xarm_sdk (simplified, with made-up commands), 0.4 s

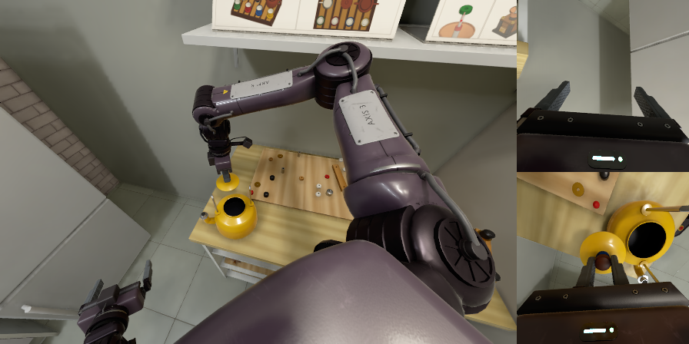R 525 -187 166, 0 0 -100, -93 37 0, 25. L 427 203 85, 88 -9 -47, 16 98 9, 110. Base. Head -35 48. Camera 119 -45 648, 55 -38 -74, -57 -82 0
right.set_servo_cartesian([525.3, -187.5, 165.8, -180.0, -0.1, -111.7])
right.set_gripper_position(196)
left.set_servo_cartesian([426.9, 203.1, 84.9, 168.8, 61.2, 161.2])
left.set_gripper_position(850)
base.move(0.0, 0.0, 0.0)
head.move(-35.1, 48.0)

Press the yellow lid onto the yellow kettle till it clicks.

right.set_servo_cartesian([521.6, -178.6, 168.3, -180.0, -0.1, -108.2])
right.set_gripper_position(0)
left.set_servo_cartesian([426.9, 203.2, 85.0, 168.7, 61.2, 161.1])
base.move(0.1, 0.1, 0.0)
head.move(-35.0, 47.9)
